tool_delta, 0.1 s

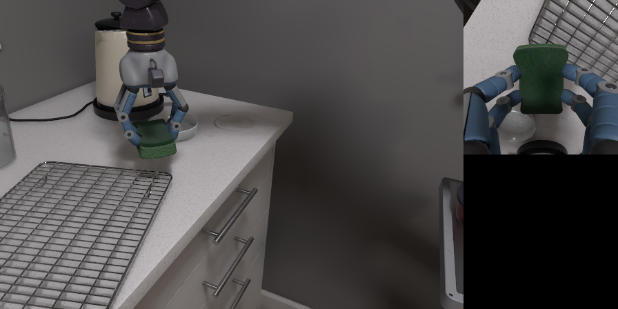R -133 306 630, 0 100 1, -93 0 -38, 46, tips 18 -30 147, 18 32 147, -18 32 147, -18 -32 147. Camera 395, 2 49 87, 100 -3 0

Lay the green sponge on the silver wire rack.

R534544500500500500485t500504499i500495498m500496499r500504499
